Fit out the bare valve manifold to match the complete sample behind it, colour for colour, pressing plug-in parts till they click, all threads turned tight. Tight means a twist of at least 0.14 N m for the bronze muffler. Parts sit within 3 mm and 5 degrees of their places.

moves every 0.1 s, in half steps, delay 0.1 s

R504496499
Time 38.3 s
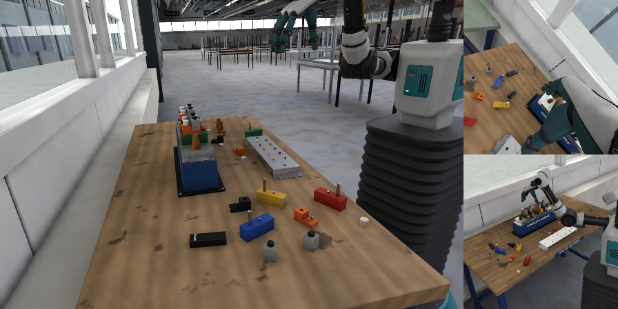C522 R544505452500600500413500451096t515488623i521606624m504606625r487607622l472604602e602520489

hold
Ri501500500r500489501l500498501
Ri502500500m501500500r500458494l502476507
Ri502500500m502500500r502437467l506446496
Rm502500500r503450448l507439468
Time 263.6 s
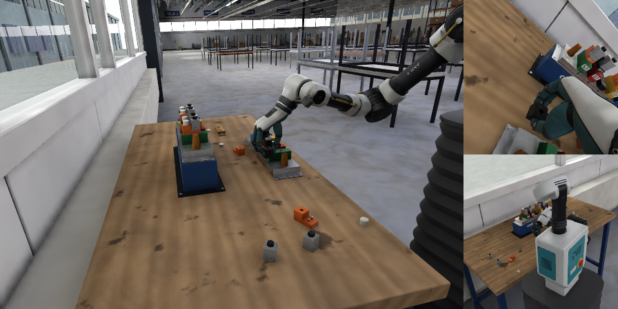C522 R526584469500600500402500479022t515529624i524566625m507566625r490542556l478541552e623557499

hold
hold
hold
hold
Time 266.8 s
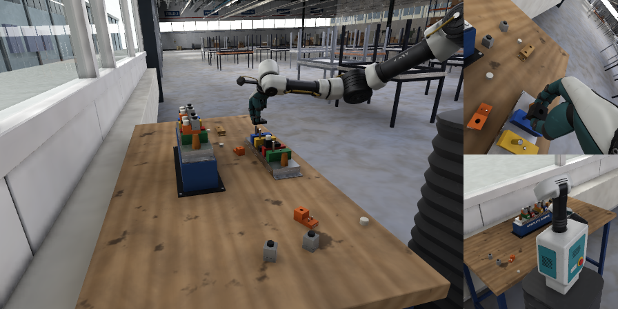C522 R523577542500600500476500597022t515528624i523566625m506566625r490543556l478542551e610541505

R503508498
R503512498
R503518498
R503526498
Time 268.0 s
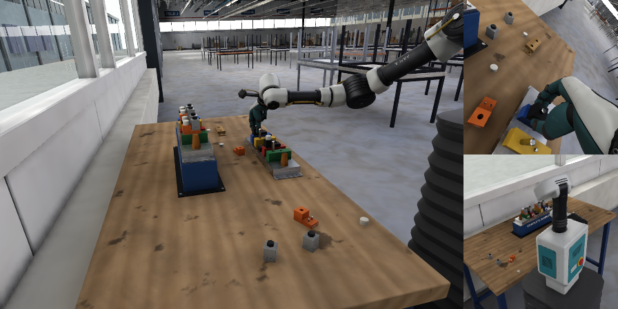C522 R523588542499600500475500597022t515528624i523566625m506566624r490543556l478542551e611545503

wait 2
Rt500512497i500493498m500495498
Rt501500500i500499500m500499500
R503496498t500498500i500502500m500502500
R503494498t500496500i499504500m500504500
R503478498i499504500m500504500
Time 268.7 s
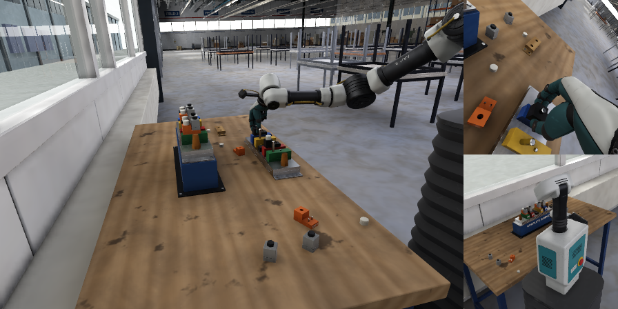C522 R524588542499600500475500597026t515526624i523568626m506568625r490543556l478542551e611545503

R502458496t500497500
R500436480501498502500t500498500i501501500m499500500r500499502l500499501
R498430454500496500500m500499500r500500504l501497503
R497446422500492500500m500500501r500499504l501498506
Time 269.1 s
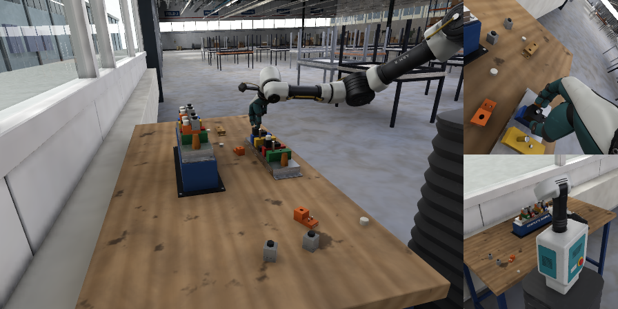C522 R523580540498600500474499597033t515523624i523571626m506570625r490543557l478541551e612543505

R494470398500490500500r500497505l501499504
R493494386500488500500m500501500r500497504l500500502
R492502382502488499500r500499505l500500502
R492508382502488499500
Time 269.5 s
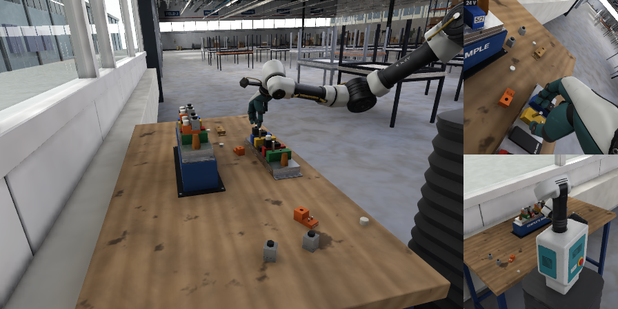C522 R522575520498600500467499595033t515523624i523571626m506571625r490540563l478540556e610548499

R492514382502488499500r500500502
R492516384501488502500r500500501l500500502
R495520385501488502500
R494520388501490502500
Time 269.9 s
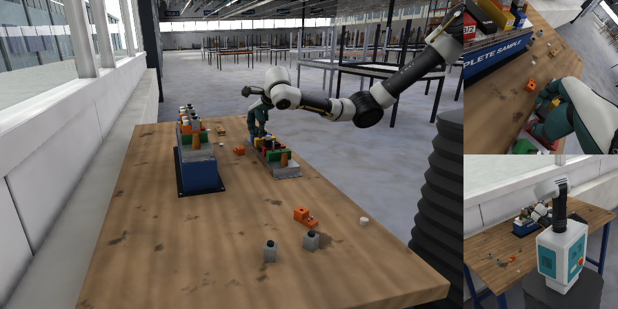C522 R520579497498600502460498592033t515523624i523571626m506571625r490540566l478540558e608556482

R494524388500490500500
R493524386500488500500
R494526388502488499500
R494524395503490500500
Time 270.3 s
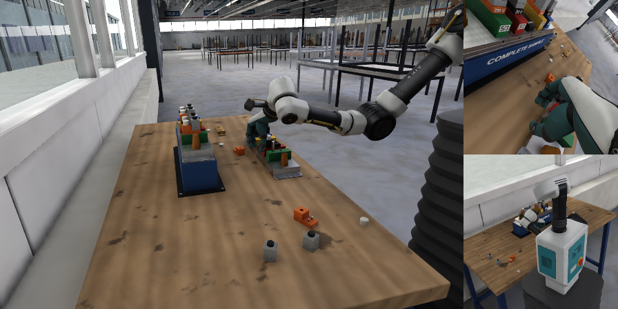C522 R518584475498600502453497588033t515523624i523571626m506571625r490540566l478540559e608561463

R496524406501490502500
R500522436
R501522464
R502514486500498500500
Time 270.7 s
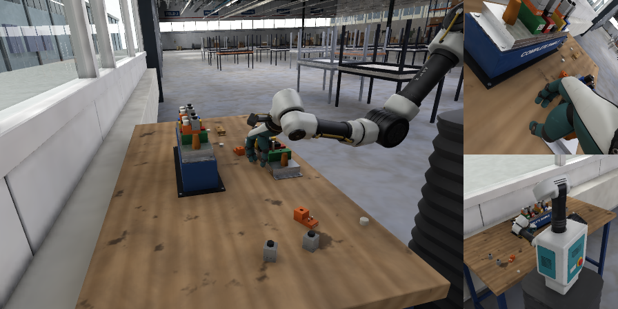C522 R517589458498600503448496585033t515523624i523571626m506571625r490540566l478540559e609562449

hold
R502498499
hold
hold
B499503500
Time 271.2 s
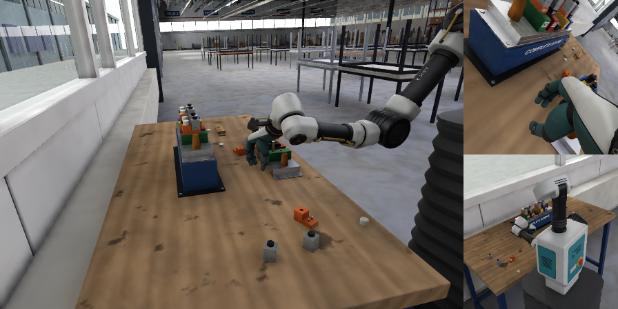C522 R517591458498600503448496585033t515523624i523571626m506571625r490540566l478540559e609562447

B495511500
B489522500
B483532500
B479540500
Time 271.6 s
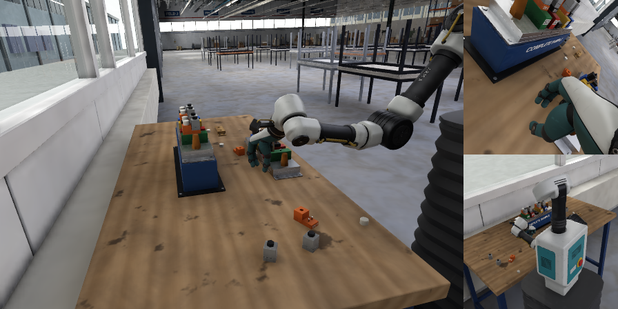C522 R520592455498600503448497585033t515523624i523571626m506571625r490540566l478540559e613562444

B477544500
B478544500
B480540500
B483534500
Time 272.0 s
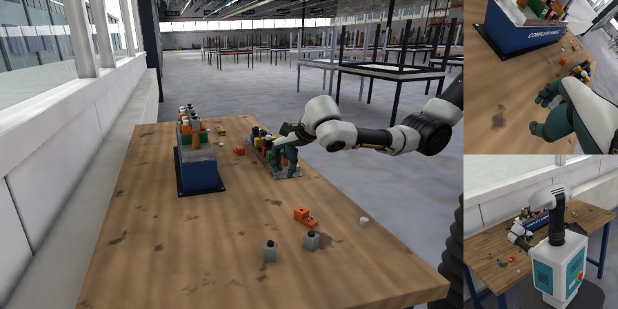C522 R537590440497600503447496585033t515523624i523571626m506571625r490540566l478540559e628562431

B487524500
B493513500
hold
hold
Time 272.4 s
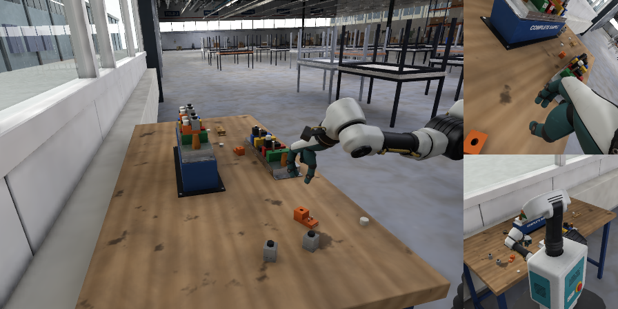C522 R546590433497600503448496585033t515523624i523571626m506571625r490540566l478540559e637562423

hold
hold
hold
hold
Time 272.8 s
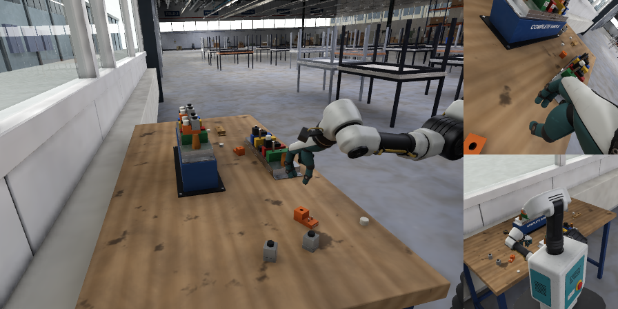C522 R544591434498600503448497585033t515523624i523571626m506571625r490540566l478540559e637562423

hold
hold
hold
hold
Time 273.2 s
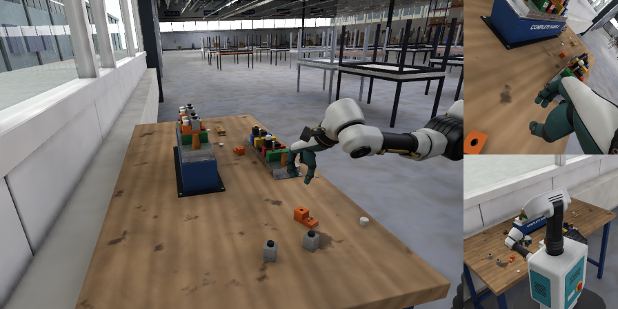C522 R545591433498600503447496585033t515523624i523571626m506571625r490540566l478540559e637562423

R502496496t500499500i500501500m500501500
R502496479500498500500t500487500i500513500m500513500
R501496454500496500500t500480500i500520500m500520500
R498498427501492502500
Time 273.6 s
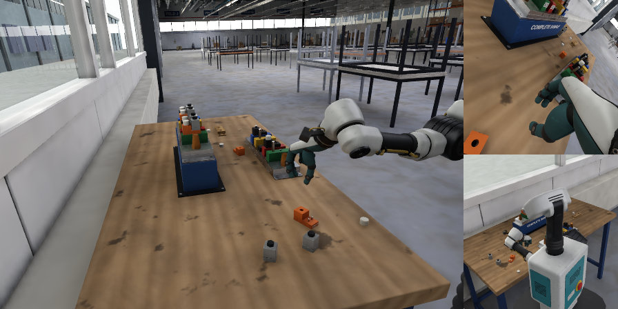C522 R545591432498600503447496585039t515520624i523574626m506574625r490540566l478540559e637562422

R496500406501490502500m500508500
R496506396503490500500
R498512402503492500500
R499520428501494502500
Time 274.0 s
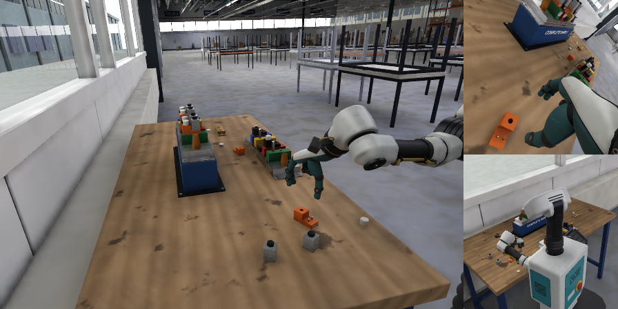C522 R544592415497600504442495582073t515503624i523591626m506591625r490540566l478540559e637559411

R499524458
R501518484498498501500
hold
hold
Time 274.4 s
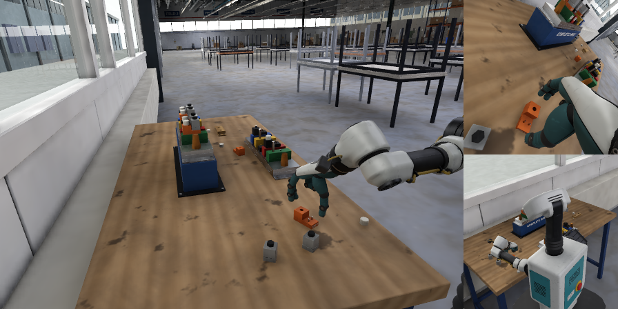C522 R543596405497600504440495580073t515502624i523591626m506591625r490540566l478540559e637557404

R503496498
hold
hold
R502508499
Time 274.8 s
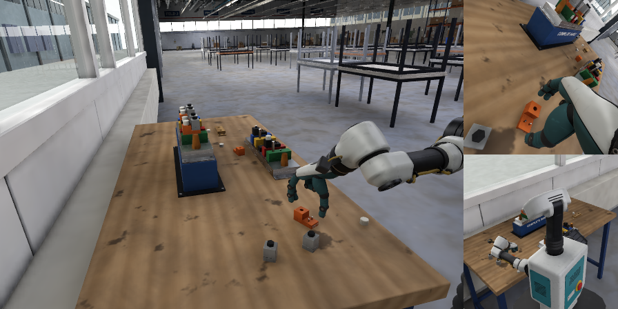C522 R543597405497600504440495580073t515502624i523591626m506591625r490540566l478540559e637557405

R502522499502500499500
R503534500
R503538500
R503534500
